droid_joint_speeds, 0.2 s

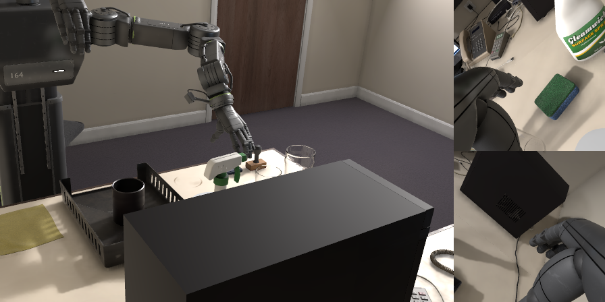R joints 135 11 -113 64 -73 74 -130, 601 -30 497, 0 0 -100, 100 0 0, 81, tips 13 -10 103, 18 89 104, 3 90 105, -11 90 102, -24 88 86. L joints 81 66 -86 96 61 -57 44, 586 356 174, -1 -1 -100, -100 -10 1, 81, tips 13 25 95, 17 -103 97, 3 -103 97, -11 -104 94, -24 -100 76. Torso joints 680. Camera 1655 -349 773, -76 50 -42, 53 85 6

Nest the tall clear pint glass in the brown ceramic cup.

[0.01, -0.01, 0.01, -0.05, 0.01, 0.03, -0.03, 0.00, 0.000, 0.000, 0.000, 0.000, 0.000, 0.000, 0.000, 0.000, 0.000, 0.000, 0.000, 0.000, 0.000, 0.000, 0.000, 0.17, 0.07, -0.04, -0.63, 0.36, 0.08, -0.46, 0.00, 0.000, 0.000, 0.000, 0.000, 0.000, 0.000, 0.000, 0.000, 0.000, 0.000, 0.000, 0.000, 0.000, 0.000, 0.000, -0.013]
